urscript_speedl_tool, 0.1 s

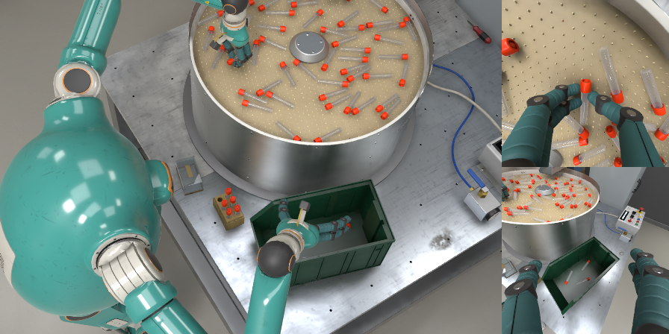R 205 1417 695, 42 57 70, 90 -15 -41, 126, tips 0 -75 146, 12 74 147, -12 74 147. L 24 1537 1232, 3 100 4, -68 0 74, 8, tips 0 12 145, 12 -14 147, -12 -12 146. Base. Camera 2522, 4 87 50, 100 -4 0

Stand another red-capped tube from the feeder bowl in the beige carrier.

speedl(in_tool([0.000, 0.000, 0.000, 0.00, 0.00, 0.00]), a=5) # right
rq_move(0) # right
set_thumb([0.000, 0.000, 0.000]) # right
set_index([0.000, 0.000, 0.000]) # right
set_middle([0.000, 0.000, 0.000]) # right
speedl(in_tool([-0.001, 0.003, -0.039, 0.00, 0.00, 0.00]), a=5) # left
rq_move(255) # left
set_thumb([0.000, 0.000, 0.000]) # left
set_index([0.000, 0.000, 0.000]) # left
set_middle([0.000, 0.000, 0.000]) # left
set_base([0.000, 0.000, 0.00])
